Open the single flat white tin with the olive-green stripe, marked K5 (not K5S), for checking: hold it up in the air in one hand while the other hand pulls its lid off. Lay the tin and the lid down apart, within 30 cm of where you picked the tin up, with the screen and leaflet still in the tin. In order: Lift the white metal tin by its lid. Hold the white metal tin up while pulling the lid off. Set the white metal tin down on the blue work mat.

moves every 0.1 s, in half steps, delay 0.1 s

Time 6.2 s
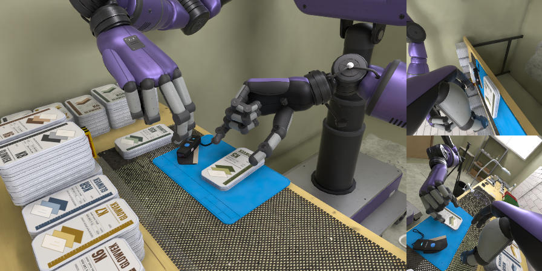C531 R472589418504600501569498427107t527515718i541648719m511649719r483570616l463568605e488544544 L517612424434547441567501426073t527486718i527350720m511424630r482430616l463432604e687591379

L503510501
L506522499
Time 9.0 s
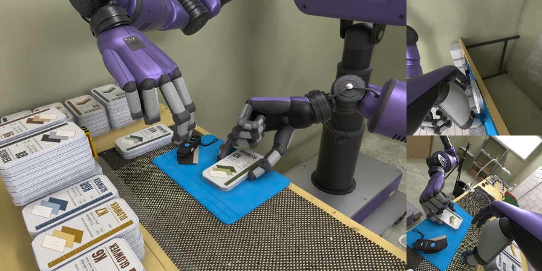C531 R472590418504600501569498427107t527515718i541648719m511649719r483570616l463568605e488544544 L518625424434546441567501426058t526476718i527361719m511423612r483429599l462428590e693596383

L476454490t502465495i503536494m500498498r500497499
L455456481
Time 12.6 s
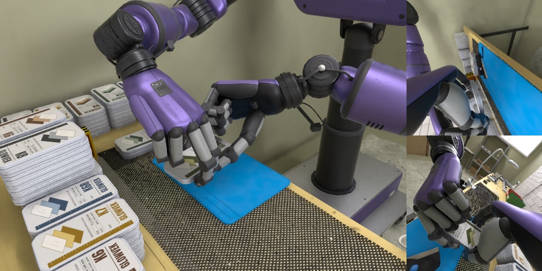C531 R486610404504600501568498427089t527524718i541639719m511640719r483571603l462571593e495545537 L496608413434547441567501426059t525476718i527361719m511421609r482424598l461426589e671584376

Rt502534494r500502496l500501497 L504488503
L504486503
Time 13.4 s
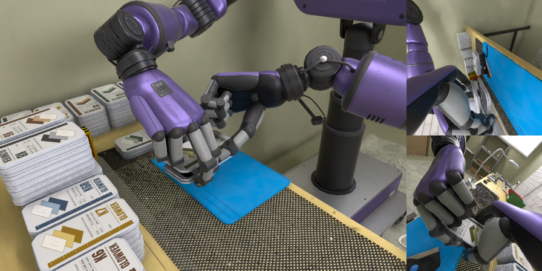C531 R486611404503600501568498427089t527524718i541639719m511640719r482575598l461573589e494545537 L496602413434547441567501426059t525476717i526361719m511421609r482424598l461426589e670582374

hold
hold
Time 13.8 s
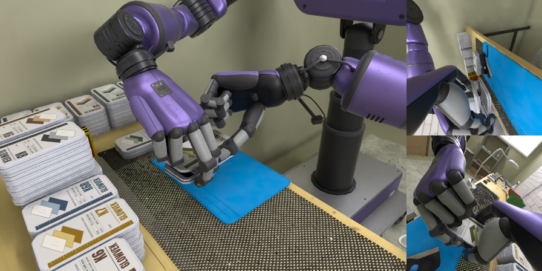C531 R486611404503600501568498427089t527524718i541639719m511640719r482575598l461573589e494545537 L496602413434547441567501426059t525476717i526361719m511421609r482424598l461426589e670582375

L523498521
L538498536
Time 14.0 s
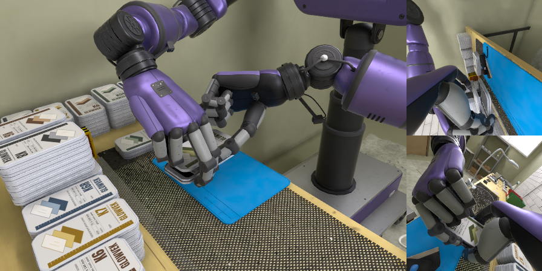C531 R486611404503600501568498427089t527524718i541639719m511640719r482575598l461573589e495545537 L498602415434547441567501426059t525476717i526361719m511421609r482424598l461426589e671583375

L548498546
L562500555
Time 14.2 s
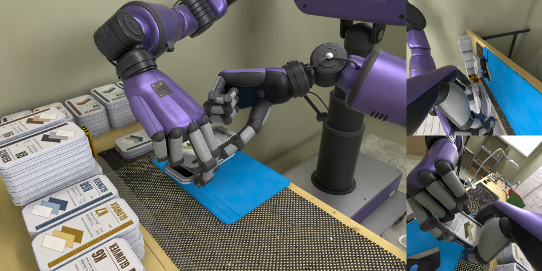C531 R486611404503600501568498427089t527524718i541639719m511640719r482575598l461573589e495545537 L501602419434547441567501426059t525476717i526361719m511421609r482424598l461426589e672584375

L570504553500496500500
L570514519501492497500
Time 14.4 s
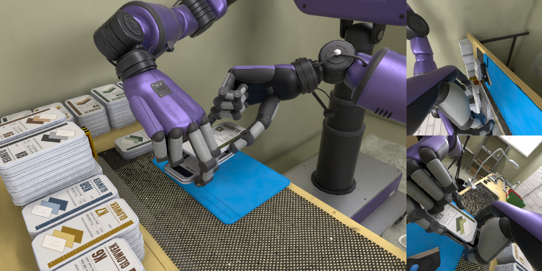C531 R486611404504600501568498427089t527524718i541639719m511640719r482575598l461573589e495545537 L511603426434547441567502426059t525476717i526361719m511421609r482424598l461426589e678588378

R504496503 L566524475501488497500e546504497
R504504503497500504500 L558530443501486497500e556494490
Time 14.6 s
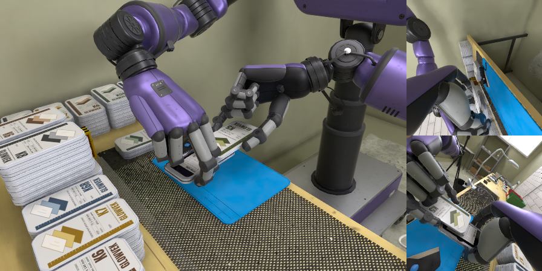C531 R486610404503600501568498427089t527524718i541639719m511640719r482575598l461573589e494545537 L518605423437547439570502429059t525476717i526361719m511421609r482424598l461426589e685589378

R505512504496500505500 L550532429501484497500e554492491
R503518505492500507500 L546530427503484496500
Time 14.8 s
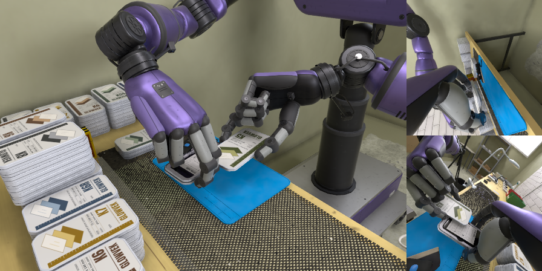C531 R486612403502600500568499427089t527524718i541639719m511639719r482575598l461573589e494546538 L522608418439548437573502431059t525476717i526361719m511421609r482424598l461426589e689589377

R501524506490500508500 L546532427502484495500
R506532506492500507500 L546536429500484496500
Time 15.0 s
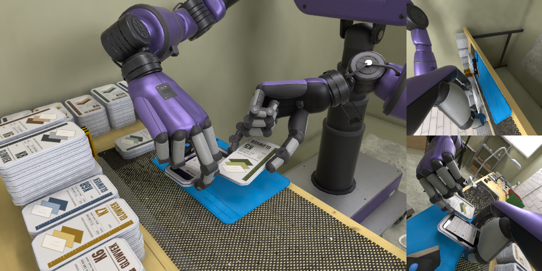C531 R486614404499600497568499427089t527524718i541640719m511639719r482575598l461573589e493548540 L527611410443550435576503435059t525476717i526361719m511421609r482424598l461426589e696587376

R503532505494500506500 L541538434499484498500
R504526503495500503500 L529542457499488498500
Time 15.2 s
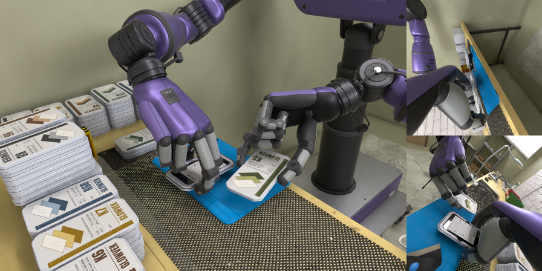C531 R486619404495600494568499427089t527524718i541639719m511639719r482575598l461573589e492554545 L533617400448551432580502440059t525476717i526361719m511421609r482424598l461426589e706586375

R501518502 L515546478
R502512504 L508540493
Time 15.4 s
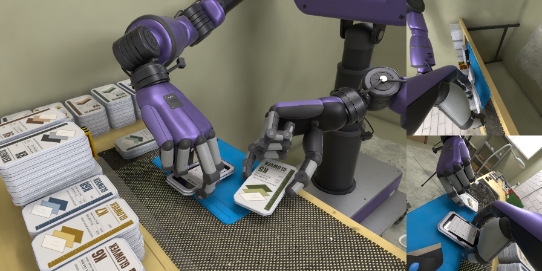C531 R486621404494600493568499427089t527524718i541639719m511639719r482575598l461573589e492556546 L535622397449552431581502442059t525476717i526361719m511421609r482424598l461426589e709587376

R502508504 L503526501
R502502504 L502510504
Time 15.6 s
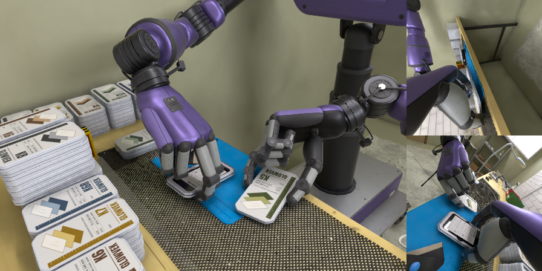C531 R486623404495600493568498427089t527524718i541639719m511639719r482575598l461573589e492556546 L535625396450551430582502442059t525476717i526361719m511421609r482424598l461426589e709588377

L502502504
hold
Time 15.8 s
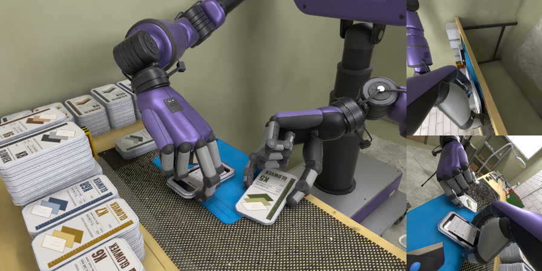C531 R486623404495600493568498427089t527524718i541639719m511639719r482575598l461573589e493556546 L535625397450551430582502442059t525476717i526361719m511421609r482424598l461426589e709589378

hold
Rt501517498i500491499m499492498 Lt501484499i502516499
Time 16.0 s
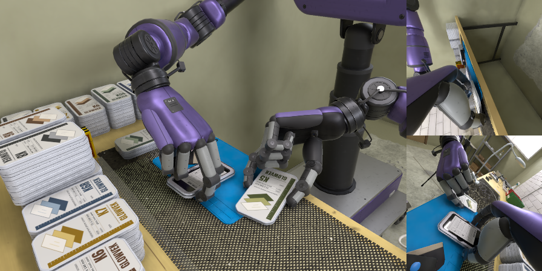C531 R486623404495600493568498427089t527524718i541639719m511639719r482575598l461573589e493556546 L535625397450551430582502443059t525476717i526361719m511421609r482424598l461426589e709589378

R501498502t501500500i500499500m500499500l500500501 Lt500501500i501500500l500500501
Rt500499500i500502500m500501500l500500501 Lt500501500i500498500l500500501
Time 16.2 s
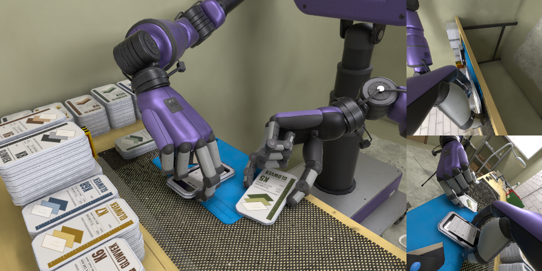C531 R486623404495600493568498427090t527524718i541640719m511640719r482575598l461573589e493556546 L535625397450551430582502443061t525478718i526361719m511421609r482424598l461426589e709589378

Rt500497500i500503500m500503500l501500500 Lt500502500i500497500l501500500
Rt500496500i500503500m500503500l501500499 Lt500502500i500496500l501500500
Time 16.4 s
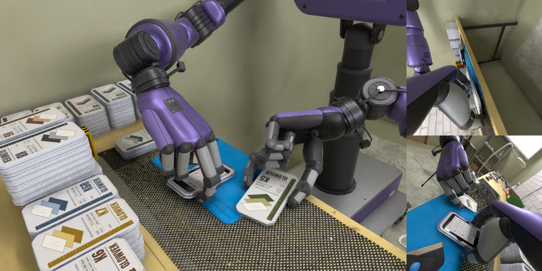C531 R486623404495600493568498427093t527523718i541642719m511642719r482575599l461573589e493556546 L535626397450551430582502443063t525479718i526359719m511421609r482424598l461426590e709589378

Rt500491500i500507500m500507500r500499503l501499502 Lt500507500i500492500m500501505r500501503l501501502
Rt499490500l502495505 L501500502t501506500i501491500m500501510r500504510l502505505
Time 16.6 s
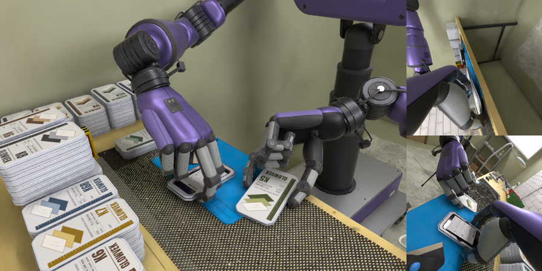C531 R486623404495600493568498427094t527523718i541644719m511644719r482575598l461573589e493556546 L535626397450551430582502443065t525480718i526358719m511421609r482424598l461426590e709589378

Rt499490500i500503500m500503500r500497510l501497509 Lt501503500i501492500m500501510r500502506l501503506
Rt498490500r501498506l500499505 Lm500500511r501505507l501503509
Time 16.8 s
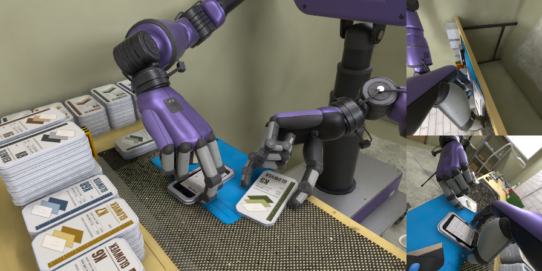C531 R486623404495600493568498427101t527521718i541649719m511648719r482573603l462569594e493556546 L535626397450551430582502443072t525485718i526352719m511422618r482428606l462430594e709589378

Rt498490500l500500503 Lt502499500m500501509r501503506
R500492504t498489500r500500504l501500503 L501494502i501498500m500501508r501503506l501501507
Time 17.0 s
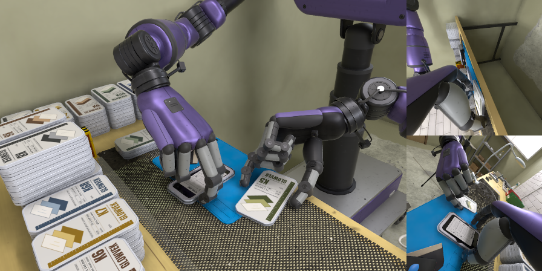C531 R486623404495600493568498427102t527519718i541648719m511648719r483572607l461570597e493556546 L535626397450551430582502443072t525485718i526350719m511423625r483431609l462431600e709589378

R498482505 L501482502i501499500m500501505r500500504l501500503
R497466504l501500503 L502464504i500502500r499500503l501500503
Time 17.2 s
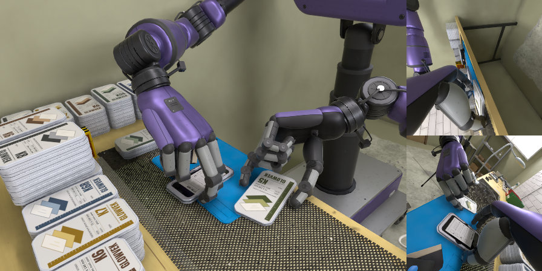C531 R486622404495600493568498427111t526511718i541648719m511648719r483572610l462569599e492556546 L535624397450551430582501442072t527484718i527349719m511424629r483431612l463431603e709588378

R501448502t500503500r500500504l501500503 L505446504500498500500i500503500r499499503
R502432508t501498500i500507500m500507500l501500503 L507428505t500507500i500495500
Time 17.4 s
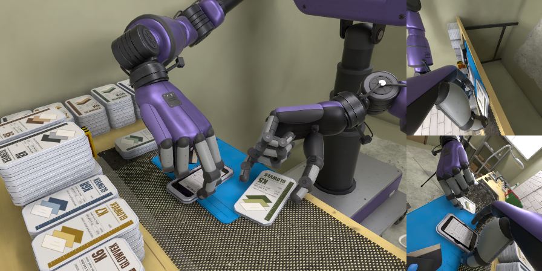C531 R485617404495600492568498427111t525510718i541648719m511648719r483572612l462569601e491554546 L536619397450551430582502443071t527484718i527351719m511424630r483431614l463431604e708587376

R496422523t501498500r500499503l501500503e490460490 L510416510i500494500e468468472
R489416534t501497500m500506500r500499502l501499502e482460501 L512414514e468466472
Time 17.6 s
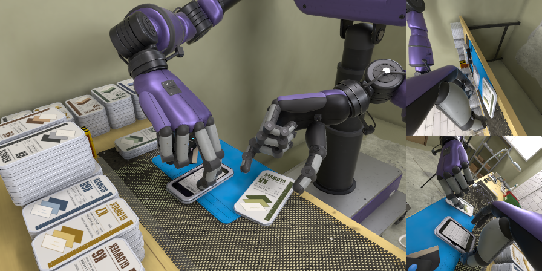C531 R485611405494600492568498427115t526510718i541652720m511651719r483572614l463569603e490553547 L536612397450551430582502443076t527487718i527348719m511424630r483430615l463431604e707585375

R485416540r500498502e482464505 L514422513e470474478
R487428539r500499501 L512442509t500501500e472484486
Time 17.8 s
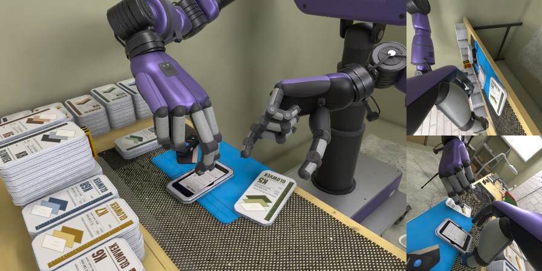C531 R484601409494599492568499427120t526509718i541655719m511655719r483571615l463568604e487549550 L538603399450551430582502442080t526490718i527345719m511424630r483430615l463431604e706581372

R486438533 L507458505e475492491
R489452526 L504476503
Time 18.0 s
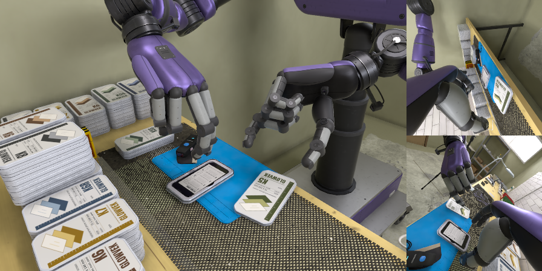C531 R482594413494599491568498427120t526508718i541655719m511655719r483570616l463568604e483547554 L539598400450551430582502443081t526491718i527345719m511424630r483430615l463431604e704579370

R494468519 L502488504
R500482512
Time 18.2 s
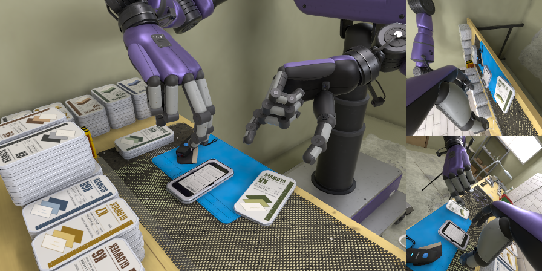C531 R481589416494599491568498427120t526508718i541655719m511655719r483570616l463568604e481545557 L539596400450551430582501443081t526491718i527345719m511424630r483430615l463431604e703578370

R500490504
hold
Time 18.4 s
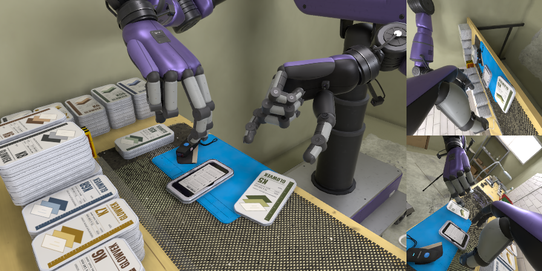C531 R481588416494600492568498427120t526508718i541655719m511655719r483570616l463568604e481545557 L539596400450551430582501443081t526491718i527345719m511424630r483430615l463431604e703578370

hold
hold
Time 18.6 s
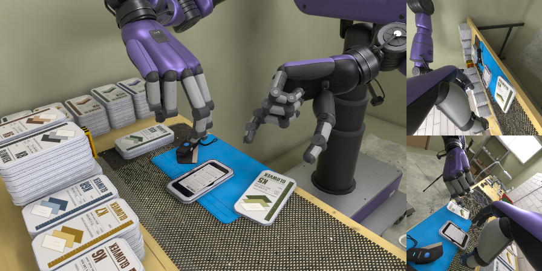C531 R481588416495600493568498427120t526508718i541655719m511655719r483570616l463568604e481544556 L539596400451551430582501443081t526491718i527345719m511424630r483430615l463431604e703578370

hold
hold
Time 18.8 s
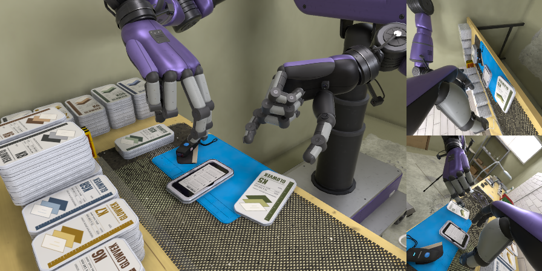C531 R481588416495600493568498427120t526508718i541655719m511655719r483570616l463568604e481544556 L539596400451551430582501443081t526491718i527345719m511424630r483430615l463431604e703578370

hold
hold
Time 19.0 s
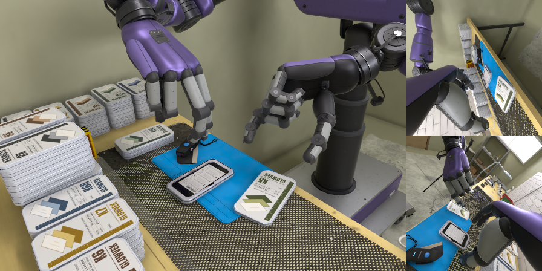C531 R481588416495600493568498427120t526508718i541655719m511655719r483570616l463568604e481544556 L539596400451551430582501443081t526491718i527345719m511424630r483430615l463431604e703579370

hold
hold
